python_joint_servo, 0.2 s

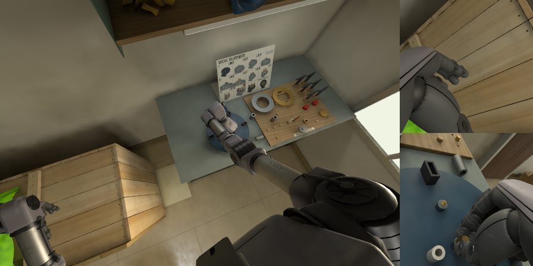R joints 28 3 38 -16 -98 149, 422 -383 62, 0 0 -100, -86 -51 0, 3, tips 15 36 124, 21 55 124, 5 54 125, -12 43 56, -28 40 51. L joints 12 37 99 23 -105 0, 411 524 293, -54 21 -82, -84 -13 52, 96, tips 15 12 123, 26 -105 124, 5 -106 125, -16 -106 122, -40 -102 103. Torso joints 786. Base. Camera 208 -29 943, 31 -19 -93, -53 -85 0
right.servo_j([0.489, 0.059, 0.667, -0.283, -1.711, 2.606])
right.gripper.move(0.003)
right.move_thumb(0.015, 0.036, 0.124)
right.move_index(0.021, 0.055, 0.124)
right.move_middle(0.005, 0.054, 0.125)
right.move_ring(-0.012, 0.043, 0.056)
right.move_little(-0.028, 0.040, 0.051)
left.servo_j([0.208, 0.653, 1.720, 0.408, -1.833, 0.005])
left.gripper.move(0.096)
left.move_thumb(0.015, 0.012, 0.123)
left.move_index(0.026, -0.105, 0.124)
left.move_middle(0.005, -0.106, 0.125)
left.move_ring(-0.016, -0.106, 0.122)
left.move_little(-0.040, -0.102, 0.103)
torso.move(0.786)
base.move(0.000, 0.000, 0.000)

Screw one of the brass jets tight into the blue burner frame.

right.servo_j([0.485, 0.059, 0.674, -0.284, -1.711, 2.603])
right.gripper.move(0.000)
right.move_thumb(0.016, 0.042, 0.122)
right.move_index(0.021, 0.053, 0.123)
right.move_middle(0.005, 0.052, 0.124)
right.move_little(-0.027, 0.040, 0.051)
